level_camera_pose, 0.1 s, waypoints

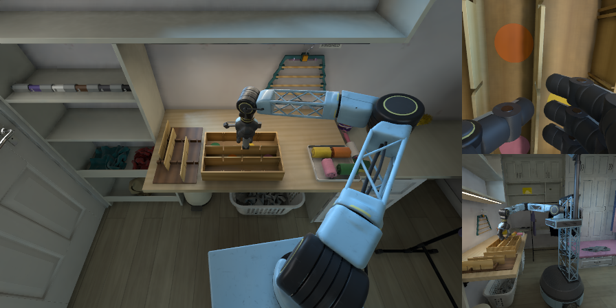R 69 786 699, 0 99 11, 0 -11 99, 10, tips 0 -17 176, 30 16 178, 0 16 178, -30 16 178. Base. Camera 886, 0 78 62, 100 0 0
R517697425500599511500489599010t500500500i500500500m500500500r500500500 B500500500

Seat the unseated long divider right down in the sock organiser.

R517701425498599510500490599010t500499500
